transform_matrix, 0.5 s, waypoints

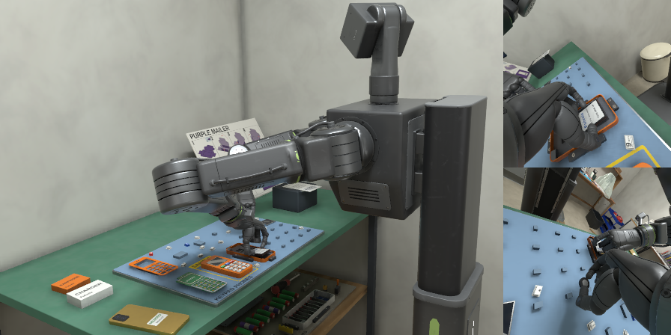R 462 -36 45, 0 0 -100, -70 71 0, 8, tips 14 24 91, 15 52 92, 5 37 56, -8 35 49, -18 34 44. L 354 81 22, -16 -2 -99, 0 100 -2, 21, tips 13 -16 91, 14 -61 92, 5 -38 52, -8 -36 47, -18 -36 42. Base. Camera -352 1107 545, 56 -80 -23, -82 -57 -3
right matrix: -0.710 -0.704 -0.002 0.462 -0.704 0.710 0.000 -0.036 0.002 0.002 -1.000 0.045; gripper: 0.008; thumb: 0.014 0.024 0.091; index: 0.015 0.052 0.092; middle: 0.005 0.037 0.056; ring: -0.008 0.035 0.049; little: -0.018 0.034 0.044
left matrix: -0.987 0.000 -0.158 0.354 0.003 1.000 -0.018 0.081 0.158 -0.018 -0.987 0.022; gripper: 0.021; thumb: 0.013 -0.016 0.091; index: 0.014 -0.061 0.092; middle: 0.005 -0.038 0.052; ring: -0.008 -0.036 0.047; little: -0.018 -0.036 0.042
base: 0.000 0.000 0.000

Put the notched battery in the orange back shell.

right matrix: -0.710 -0.704 -0.002 0.462 -0.704 0.710 0.001 -0.036 0.001 0.002 -1.000 0.045; gripper: 0.000; thumb: 0.014 0.027 0.090; index: 0.015 0.049 0.091; little: -0.018 0.034 0.045
left matrix: -0.987 -0.002 -0.161 0.354 0.002 1.000 -0.026 0.081 0.161 -0.026 -0.987 0.018; gripper: 0.018; thumb: 0.014 -0.016 0.090; ring: -0.008 -0.035 0.048
